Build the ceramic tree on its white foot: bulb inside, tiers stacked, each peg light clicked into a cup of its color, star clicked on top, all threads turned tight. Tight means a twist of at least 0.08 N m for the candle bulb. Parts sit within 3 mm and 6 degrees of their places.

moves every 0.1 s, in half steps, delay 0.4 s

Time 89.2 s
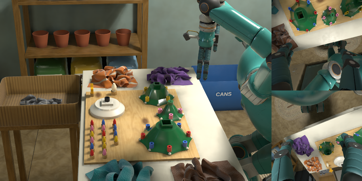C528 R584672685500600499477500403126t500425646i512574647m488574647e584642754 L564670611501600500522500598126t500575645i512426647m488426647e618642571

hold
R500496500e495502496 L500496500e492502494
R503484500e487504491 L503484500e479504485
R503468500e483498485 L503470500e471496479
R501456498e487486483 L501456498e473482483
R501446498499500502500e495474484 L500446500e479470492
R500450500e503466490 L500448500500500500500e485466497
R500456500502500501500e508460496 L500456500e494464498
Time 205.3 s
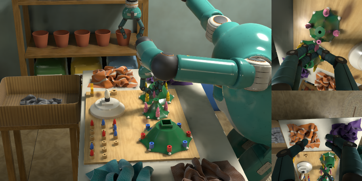C528 R496689748500600500600500509047t500468645i512532647m488531647e563643776 L520719654519597516407523472000t500509644i512488647m488498644e525651572

L502508501499500504500
L503516500500500510500
L503520500
L501520498
L502520501
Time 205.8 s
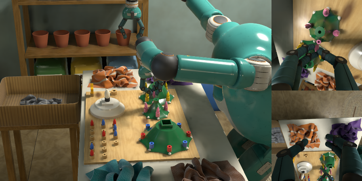C528 R496689748500600500600500509047t500468645i512532647m488531647e563643776 L520719655519597516407523472000t500510645i512488647m488498644e525651572

L500518500
L500516500
L500518500
L500524500t500493497i500512495m500502499
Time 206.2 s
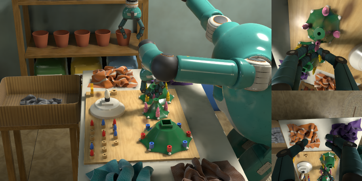C528 R496689748500600500600500509047t500468645i512532647m488531647e563643776 L521723654515598516406519472000t500510645i512488647m488498644e525653572

L500530500t500491496i500514494m500503498
L498522499t500490496i500516494m500505498
L500514497t500489495i500518492m500506497
Lt500487494i500519492m500507497
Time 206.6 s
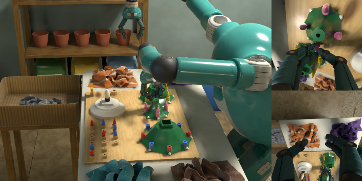C528 R496689748500600500600500509047t500468645i512532647m488531647e563643776 L521726655515598516406519472000t500509644i512488646m488498644e524654573

Li500520492
Lt500490496i500515494m500504498
L500510497t500497499i500505499m500501500
L500508500t500501500i500499500m500499500
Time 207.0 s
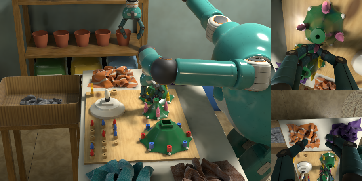C528 R496689748500600500600500509047t500468645i512532647m488531647e563643776 L521728655515598517406519472000t500508644i512488646m488501643e524655573

L500504500t500502500i500498500m500497500
L500496500t500504500i500497500m500496500
L501484498t500505500i500496500m500495500
L500472497t500512501i500491500m500485502
L490454490t500510501i500493500m500484503
L476444478500500503500i500497500m500486503
L455456457499498504500t500503501m500492502
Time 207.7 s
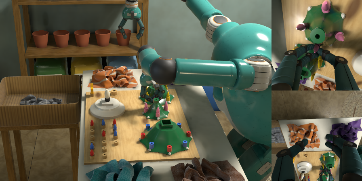C528 R495689748500600500600500509047t500468645i512532647m488531647e563643776 L521727655515598516406519472004t500512644i512485646m488497643e524655573

L436478438501498506500m500496501
L426492429501498506500
L425498426501498506500e513498455
L426500429501498506500m500499500
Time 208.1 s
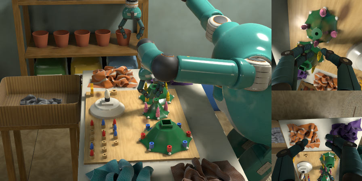C528 R496689748500600500600500509047t500468645i512532647m488531647e563643776 L517718652513598517406517472024t500521645i512479646m488482646e526650568

L427500430501498506500i500500501
L427500430501498508500
L427506430500498507500
L434520437501498506500
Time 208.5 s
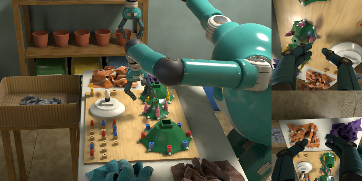C528 R496689748500600500600500509047t500468645i512532647m488531647e563644776 L502717637509598518406514470025t500522646i512479646m488480646e529650558

L448532450501498506500
L470534470
L488530489
L498518499
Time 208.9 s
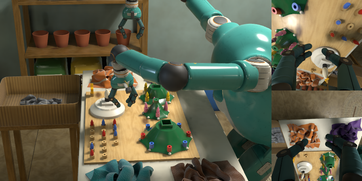C528 R496689748500600500600500509047t500468645i512532647m488531647e563644776 L486717622505598518405510469026t500522646i512479647m488479646e531653553

hold
hold
hold
hold
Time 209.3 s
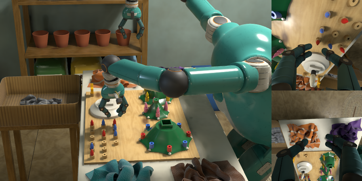C528 R496689748500600500600500509047t500468645i512532647m488531647e563644776 L480724616503598519405509469026t500522646i512479647m488479646e531657552

L500516500t500495500i500506500m500505500
L500532500
L500534500t500495500i500506500
L498522499t500495500i500506500m500505500
L500512500t500495500i500506500m500505500
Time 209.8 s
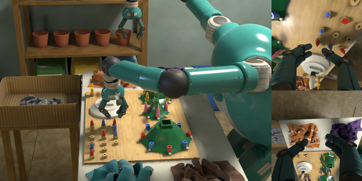C528 R496689748500600500600500509047t500468645i512532647m488531647e563644776 L480726616502598519405508468022t500520646i512481647m488481646e531657552

Lt500495500i500506499m500505500
Lt500495500i500506499m500505500
Lt500499500i500501499m500505500
Lm500505500
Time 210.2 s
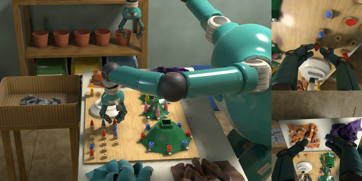C528 R496689748500600500600500509047t500468645i512532647m488531647e563644776 L480731616502598519405508468010t500514646i512488647m488487647e530660552

L500498500t500501499m500505500
L500488500t500498499m500501500
L503472500t500490496i500507497m500504497
L514452501500498497500t500483493i500513495m500509495
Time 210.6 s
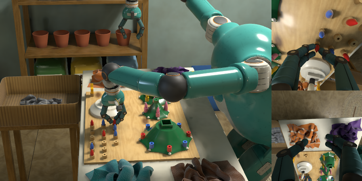C528 R496689748500600500600500509047t500468645i512532647m488531647e563644776 L480730616502598519405508468006t500513646i512489647m488491647e530660552

L530438500499496494500t500480490i500517493m500513493
L560448499499496492500t500483491i500518492m500510495
L587468499500496490500t500485493i500520491e525468462
L599486500501494488500
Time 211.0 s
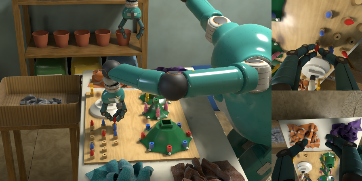C528 R496689748500600500600500509047t500468645i512532647m488531647e563644776 L482725616503598519406509468000t500510645i512488647m488496644e531657551

L602496500501494488500
L603500501498494489500i500521490
L602500500498494489500
L594500500500496490500
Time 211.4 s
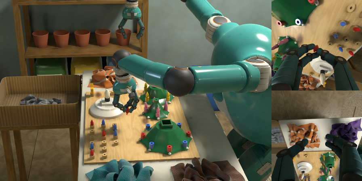C528 R496689748500600500600500509047t500468645i512532647m488531647e563644776 L498717616508598519408515464000t500508644i512488647m488500642e536650544

L583502498500498490500e519488481
L554508500499498494500e511492488
L529510501
L512510501
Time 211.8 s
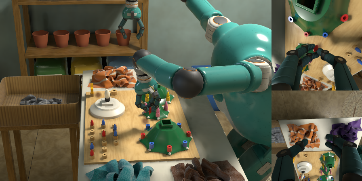C528 R496689748500600500600500509047t500468645i512532647m488531647e563644776 L522717616515597518411521460000t500508644i512488647m488500642e541649537

hold
hold
hold
hold
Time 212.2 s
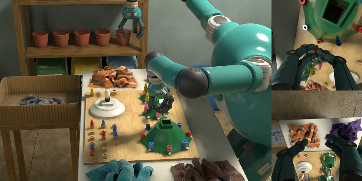C528 R496689748500600500600500509047t500468645i512532647m488531647e563643776 L528718616516597518412523459000t500508644i512488647m488500642e543648536

L498510499504500498500
L497520498507500498500
L497524498
L498522499
L499518502t500486493i500522489
